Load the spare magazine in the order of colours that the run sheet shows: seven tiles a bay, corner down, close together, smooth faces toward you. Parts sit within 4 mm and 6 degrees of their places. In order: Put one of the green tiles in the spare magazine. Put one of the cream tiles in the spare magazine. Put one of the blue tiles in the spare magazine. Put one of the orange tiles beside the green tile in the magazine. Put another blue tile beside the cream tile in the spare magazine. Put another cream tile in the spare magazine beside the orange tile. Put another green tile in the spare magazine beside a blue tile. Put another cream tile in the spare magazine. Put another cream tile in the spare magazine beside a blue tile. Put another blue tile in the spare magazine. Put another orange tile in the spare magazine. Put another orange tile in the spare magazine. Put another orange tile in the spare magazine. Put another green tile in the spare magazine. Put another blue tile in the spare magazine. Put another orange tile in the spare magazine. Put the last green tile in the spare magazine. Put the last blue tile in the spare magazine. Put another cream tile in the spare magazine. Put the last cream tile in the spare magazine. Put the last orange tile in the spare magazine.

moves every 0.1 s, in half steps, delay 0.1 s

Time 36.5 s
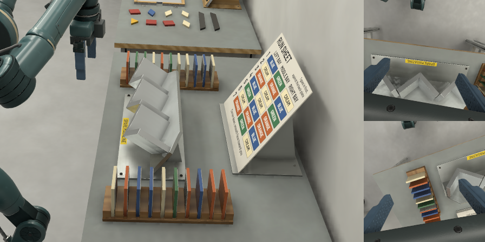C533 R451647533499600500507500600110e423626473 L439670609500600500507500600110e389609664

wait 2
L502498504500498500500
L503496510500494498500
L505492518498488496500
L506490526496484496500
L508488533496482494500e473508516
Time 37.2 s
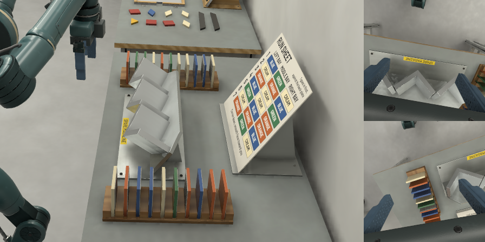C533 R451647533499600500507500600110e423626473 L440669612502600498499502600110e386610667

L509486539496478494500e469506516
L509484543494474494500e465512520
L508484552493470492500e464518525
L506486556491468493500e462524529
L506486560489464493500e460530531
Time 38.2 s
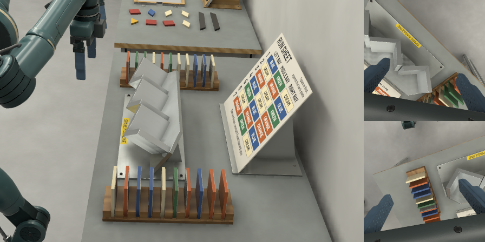C533 R451647533499600500507500600110e423626473 L443664640517597483445524580110e367626681

L504518552478464502500e480562527
L505524544476466504500e488566525
L506528534476468506500e496568522
L512532523476470508500e505568520
L517536513477474510500e515570517
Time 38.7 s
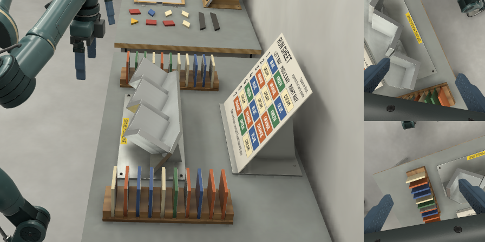C533 R451647533499600500507500600110e423626473 L445670651521592468423536553110e365644688

L522536502479478510500e527566512
L526536492481482511500e537558507
L529534482483484513500e544554505
L534530474487486513500e554548498
Re500500500 L538524463491490515500e560540494
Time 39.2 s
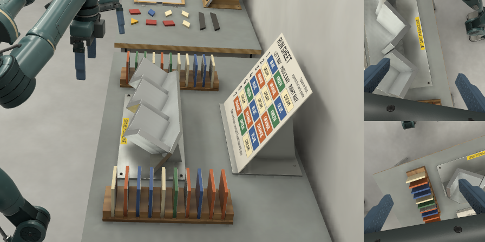C533 R451647533499600500507500600110e423626473 L452679648518588456412534532110e375659689

L537520457493492515500e563530490
L541512451497494514500e571518487
Re498498498 L539512451501494516500e571506481
L535506457505494514500e565494481
Re498500500 L531502460509496513500e561486478
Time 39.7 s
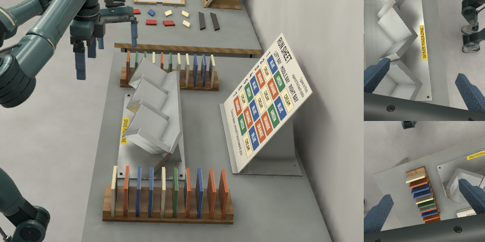C533 R451647533499600500507500600110e423626473 L462682636509589456406522526110e392663685

Re500502500 L530500464511496513500e558476476
L528498468515496513500e552470474
L524494476517494513500e544462475
L523488480519492511500e542460473
L521484486521492507500e536460473
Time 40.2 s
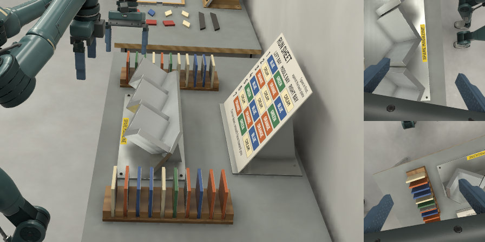C533 R451647533499600500507500600110e423626473 L469681629500595468403508523110e406655678

L519484491520492505500e532460474
L518482495520490503500e522456476
L514480499520488503500e518456477
L512476503520490503500e513458479
L510478505518490501500e511464481
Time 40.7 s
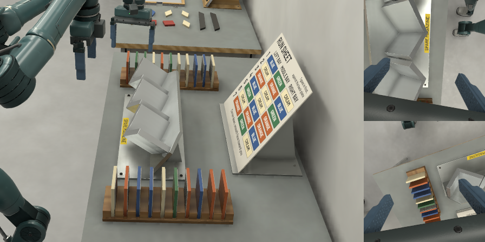C533 R451647533499600500507500600110e423626473 L473676628498599487401500515110e412644672

L510480505516490499500e507466483
L509482507514490499500e503470486
L507482508512492499500e501474488
L502486506508494499500e503482490
L502490504506496500500e502488494
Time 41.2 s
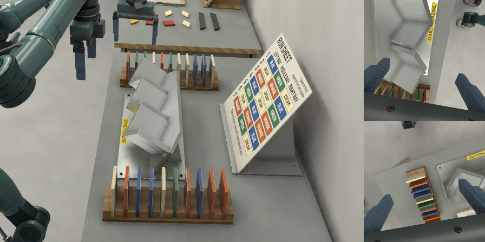C533 R451647533499600500507500600110e423626473 L475672629500600498400500508110e413637669

L502496502504498500500e500492496
hold
hold
hold
R503506482500512500500e491494483 L500500500
R509514459500528500500e477488461
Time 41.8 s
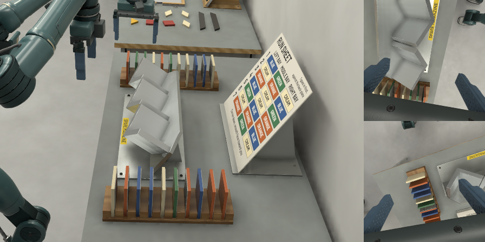C533 R451647533499600500508500600110e422625472 L475671630500600500400500507110e413635668

R513524435500544500500e460482443
R516530419500556500500e447476436
R518532409500562500500e443476436
R520532406500562500500e452492439 L500498500
R520534406500562500500e464512444
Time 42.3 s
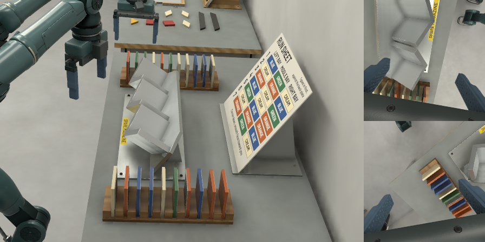C533 R455653516499600500546501589110e412621459 L475671630500600500400500507110e413635668

R520534408500562498500e470520450
R520532410500562498500
R518532409500564500500
R518534409500564500500
R520532410500562500500
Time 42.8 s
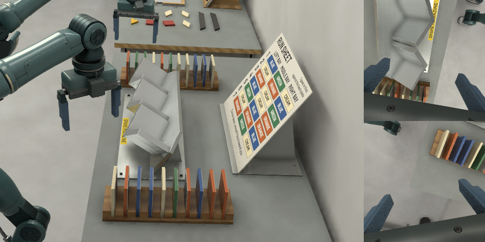C533 R459662492500600501587500549110e404626446 L475671630500600500400500507110e413635668

R518530415498558500500
R517528423498552500500e478514477
R514524437500542498500e483508483
R509516455500530498500
R504508476500516500500
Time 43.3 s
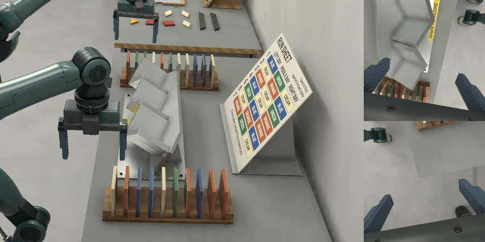C533 R464670470500600501600500498110e398631438 L475671630500600500400500507110e413635668

R501502492500506500500
hold
hold
hold
hold
B502503501
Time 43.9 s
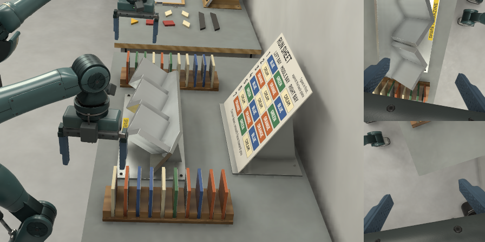C533 R464671468500600500600500493110e397632438 L475671630500600500400500507110e413635668

B507508502
B512514503
B516519505
B520524507
B524528508
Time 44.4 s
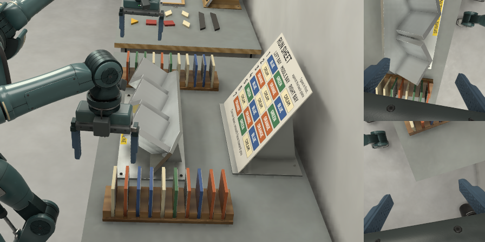C533 R471671475500600501600500495110e403632443 L480671637500600500400500506110e417635673

B527532508
B529534509
B531536509
B532538510
B532538510
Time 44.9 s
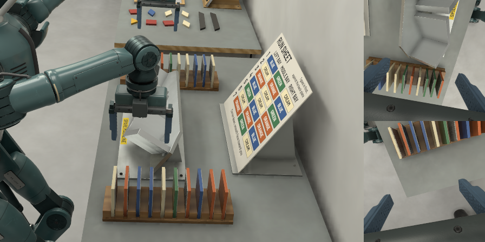C533 R489671496500600500600500498110e422632461 L493671658500600500400500502110e428635691

B531537510
B530536509
B528533509
B525529508
B521525507
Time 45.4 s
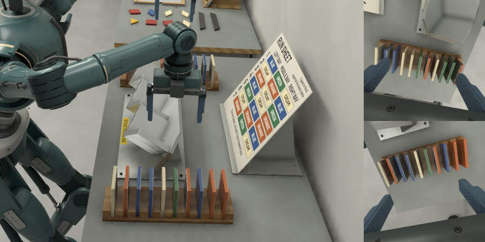C533 R510671521500600500600500502110e446632485 L508671683500600500400500499110e443635715

B518521505
B514516504
B509511503
hold
hold
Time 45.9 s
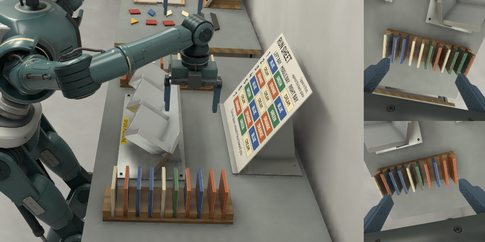C533 R517671530500600500600500503110e453632494 L513671692500600500400500497110e447635724

hold
hold
hold
hold
hold
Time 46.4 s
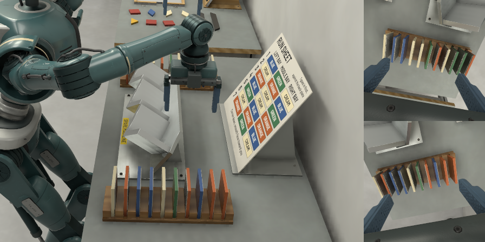C533 R517671529500600500600500503110e453632493 L512671692500600500400500497110e447635724

R484514495500500500460 L486514503500500500460
R465532492500500500460 L472532506500500500460
R445550488500500500460 L455552511500500500460
R431562483500500500460 L443564512
R422568479500500500460 L437572514
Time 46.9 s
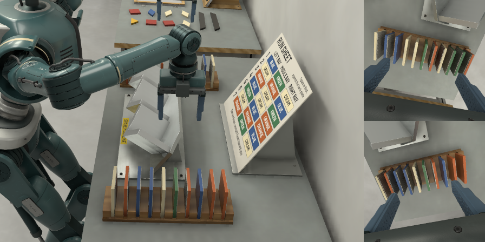C533 R506680527500600500600500503078e445638485 L504681694500600500400500497108e440641730

R421570482500500500460 L435572515500498500460
R423570481500500502460 L435572515500498500460
R423570481500500502460 L435572513500500500460
R423570481500500502467 L435572513500500502460
R423568481 L437570514500500502460
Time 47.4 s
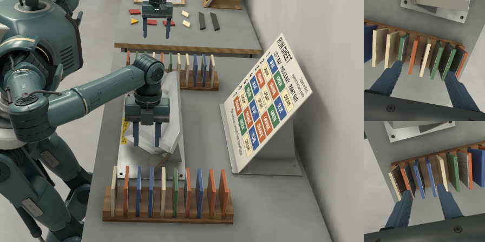C533 R486699522500600500600500503033e428652475 L487700697500600500400500497063e424653739

R427564483 L441568514500500502460
R435558485500500500500 L447562512500500500464
R447548488 L457550509
R461536491 L466536506
R479520493 L482520503
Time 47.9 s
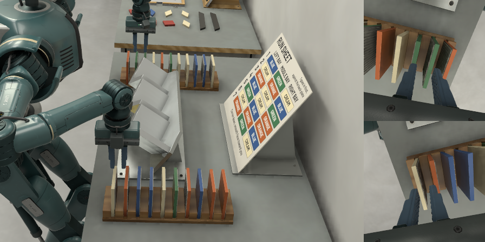C533 R470713518500600500600500503018e412664472 L474714700500600500400500497018e411660741

hold
hold
hold
R501510492 L498506506
R505522486 L497518508
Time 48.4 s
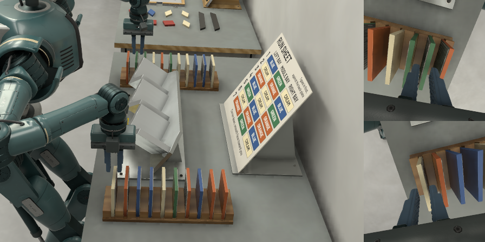C533 R469714518500600500600500503018e411664472 L473715700500600500400500497018e410661741

R503538488 L496534506
R502548496 L498546502
R500542500 L500542502
R500528500 L500528500
L500514500
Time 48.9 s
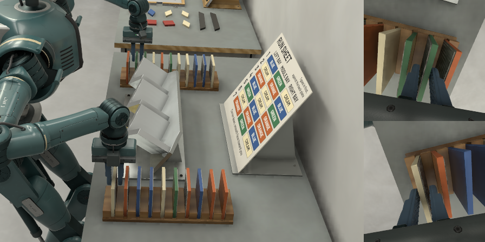C533 R470724516500600500600500503018e410665472 L472724701500600500400500497018e409662741

R500504500
R500500500
hold
R500500500500500500482 L500498500500500500482
hold
R500500500 L500500500
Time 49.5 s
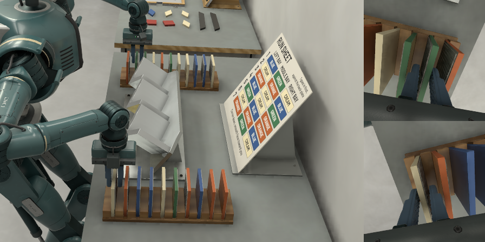C533 R470725516500600500600500503018e410665472 L472725701500600500400500497015e409662741

hold
R502498500 L502498500
R502488500 L502488500
R500474500 L502476500
R500462500 L500464500
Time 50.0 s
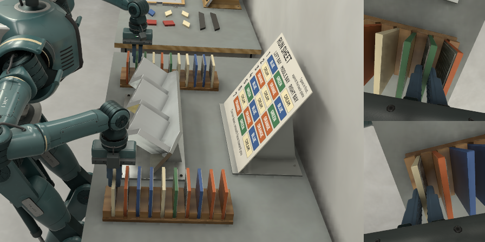C533 R470724516499600500600501503009e410665472 L472724701499600500400499497009e409662741

R502454500 L500454500
R502432500 L500432500
R500418500 L500418500
R500442500 L500440500
R500480500
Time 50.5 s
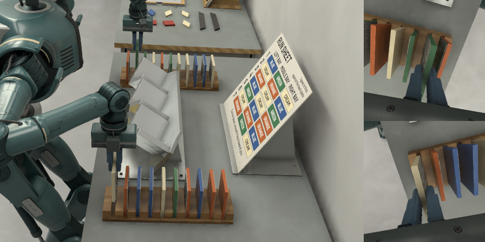C533 R470707516500600500600500503009e410664472 L472708701500600500400500497009e409661741

R500498500 L500498500
hold
hold
hold
R505490508504500504500 L501488482494500504500
R509478517509500509500 L503472460489500511500
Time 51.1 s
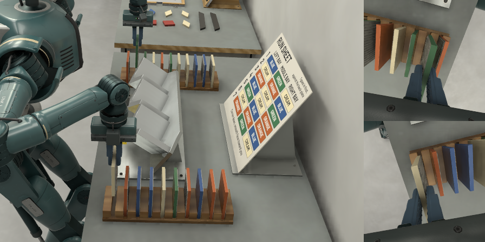C533 R470707516500600500600500503009e411664472 L472707701500600500400500497009e409661741

R516464527515500515500 L506456437483500517500
R522456535519502517500 L509448421477500522500
R527452540521502519500 L510444411474498524500
R531452540521502519500 L514446409474496524500
R537454542523502518500 L520450406474492524500
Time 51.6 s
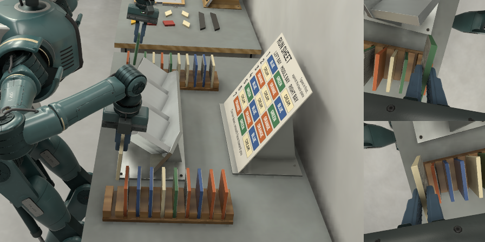C533 R475696525485598516599514503009e425655474 L474695682482597481402481498009e427653738

R541454543523504516500 L527454406473492522500e572470469
R545458545523504516500 L535460405475490520500e570470465
R547462547523506516500 L544466409475490518500
R552468551523506516500 L552472410477490514500
R556472554521508515500e561474534 L560478414477490512500
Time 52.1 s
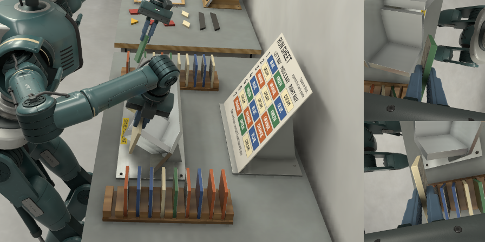C533 R485686535472590535596528504009e437649478 L481685660467586461407463496009e443647730

R558480556521508515500 L564488415477490510500
R560490558521508515500 L566496417477490510500
R552510558521510517500 L564506415479490510500
R544528559521510517500 L558518414481490509500e555516448
R530546554519512517500 L544538417481490509500e545526455
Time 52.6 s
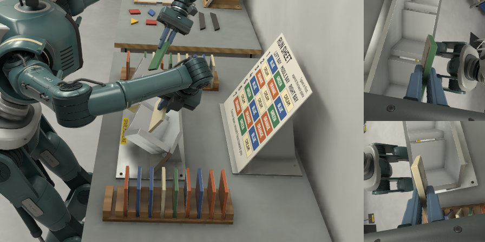C533 R502684551463575555591542504009e456647490 L499683635463572441412452497009e463649714

R519556549517512517500 L531554424483490509500
R511562541513510517500 L517566435487492509500
R507560536511508515500 L510568445489494509500
R504550526509506513500 L503560460492494507500
R501536518507504510500 L500544472494496504500
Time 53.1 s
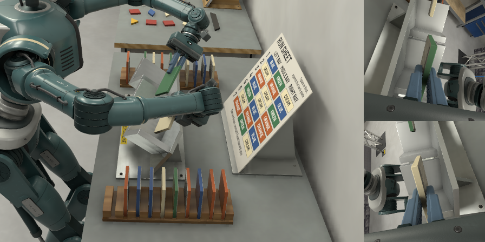C533 R506697562458562567584554503009e462654493 L505696618462561430417445498009e470658707

R501518510 L499522486
hold
hold
hold
hold
hold
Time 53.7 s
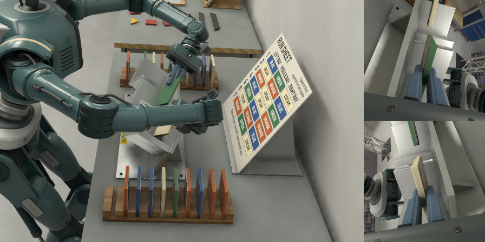C533 R506702565457558569582557503009e464658495 L505702614462558428418443497009e471662705

R496512498e498500498 L496516502
R494526498e498502498 L492530503
R492532499502502502500 L490538501498500502500
R492528499 L492532501
R494520498500500500500 L492524501
R494510498 L494512500
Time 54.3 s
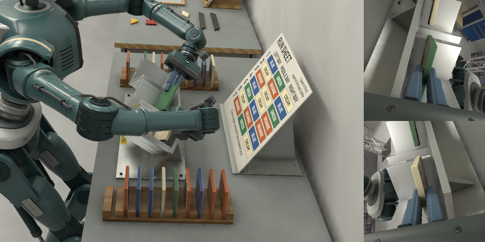C533 R505708564457557570582558502009e463659494 L503709615461558428418442498009e471665706

L496504500
hold
hold
hold
R500500500500500500514 L500498500500500500515
R500500500500500500509 L500500500500500500509
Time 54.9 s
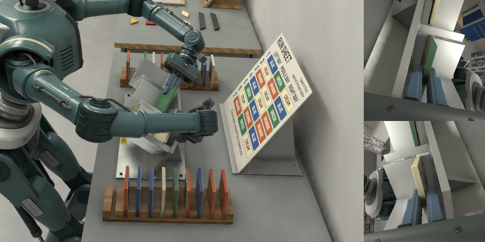C533 R504709564457558569582557502009e463659494 L502711615461558428418442498009e470666706

hold
L498500500
R503494492 L503492508
R513482479 L510482523
R517470459498498498500e502496500 L521468547502500498500e491478515
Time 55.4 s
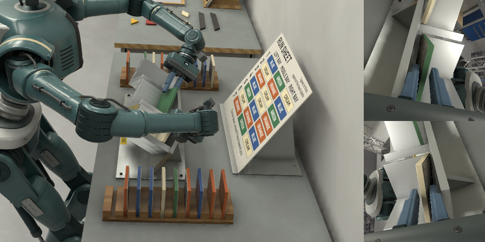C533 R505708562457558569582557502018e463659494 L503709617461558428418442498019e470666707

R518464441494496494500e494482494 L531460568504502496500e491470519
R503474434489492487500e481472485 L534466584509506491500e491470517
R484492439483488481500e470476474 L533486596517510487500e489472511
R466510450477486480500 L529506598523514482500
R461516457476488478500 L529514596527514480500
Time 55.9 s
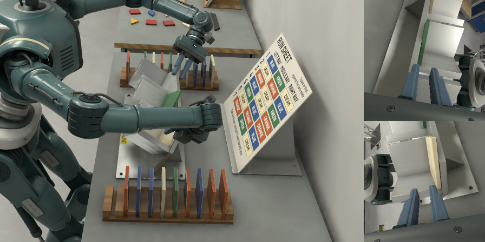C533 R505703548459569560587549503018e459655490 L511703636463567435414449497018e467659710

R459518457476488478500 L527516596529512478500
R461516457476488478500 L527518594529512478500
R461516457474490478500 L527518594529512478500
R461518457475492480500 L527518594529510480500e487478511
R461516457475492480500 L527518594529508480500
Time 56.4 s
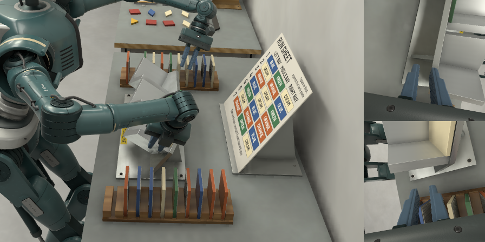C533 R494708537471587539595531503018e446653482 L518708661472587458405468497018e465655713

R461516457474492478500 L527518592529506478500
R463514456472494478500 L527518594529506478500
R463514456472496478500 L527516594531506478500
R463514458475496480500 L527514592529504480500
R465512460477496482500 L526514584527502482500e483490513
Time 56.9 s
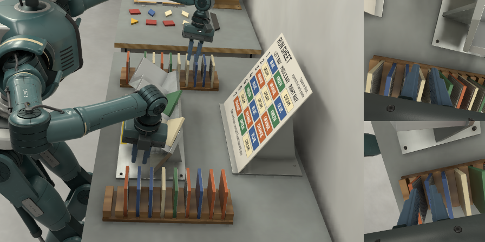C533 R483713525490599513599510503018e428657474 L526712688490598486401490497018e460652718

R472510466479498483500 L521514575523500484500e487490511
R478508473483500487500 L518510557519500487500
R485506483489500491500 L511506537513500491500
L505502516
hold
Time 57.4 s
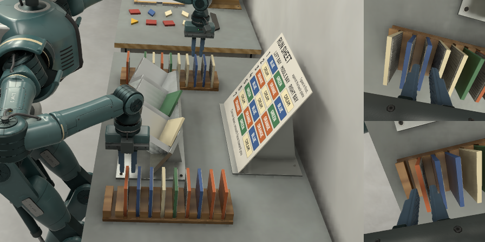C533 R478714519500600500600500503018e419660472 L530715701500600500400500497018e458651720

hold
hold
hold
R499508492 L501510508
R499520486 L499524516
R499536490 L499540514
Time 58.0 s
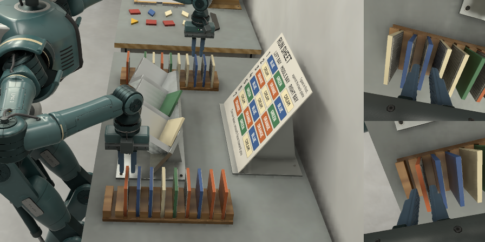C533 R478716518500600500600500503018e418661472 L530716702500600500400500497018e457652721

R500546498 L500548504
R500540500 L502540500
R500528500 L500528500
R500514500
hold
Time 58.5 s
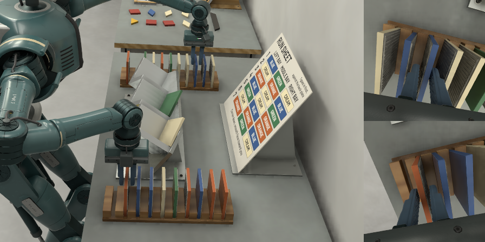C533 R478725517500600500600500503018e418662472 L530726703500600500400500497018e458656720

L500500500
hold
R500500500500500500482 L500500500500500500482
hold
hold
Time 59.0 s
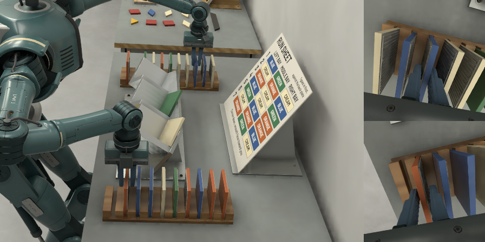C533 R478725517500600500600500503014e418662472 L530726703500600500400500497010e458656720

hold
R502498500 L502498500
R502488500 L502488500
R500476500 L500476500
R500462500 L500462498
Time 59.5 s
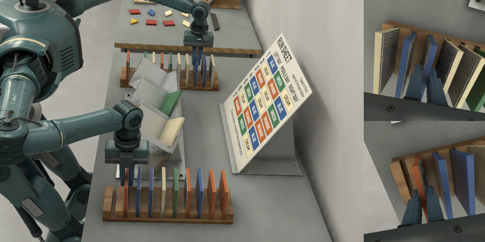C533 R478724517499600500600501503009e418662472 L530724704499600500400499497010e458655720

R502452500 L500452500
R502432500 L500432500e492470501
R500420500 L500420500e492464499
R498442498 L500440498e498474496
hold
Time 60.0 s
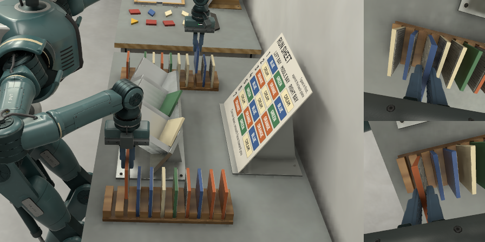C533 R478707517500600500600500503009e418660472 L530708703500600500400500497010e457648721

R500498500 L500498500
hold
R498496504 L498496498
R499488518504500506500 L499484490494500502500
R499476536509500511500 L501470480488502507500
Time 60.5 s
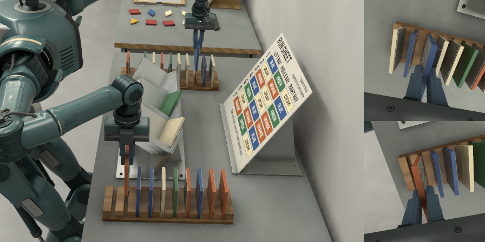C533 R478706517500600501600500503009e418660472 L530707703500600500400500497010e457648720

R498462558515502519500e547468511 L498456468485502511500
R497452576522502525500e559460516 L493446458481500513500
R502446588524504526500e568454523 L485448455477500516500
R506448592524506526500 L477460458477498518500
R513450595524506524500 L471468458479496517500
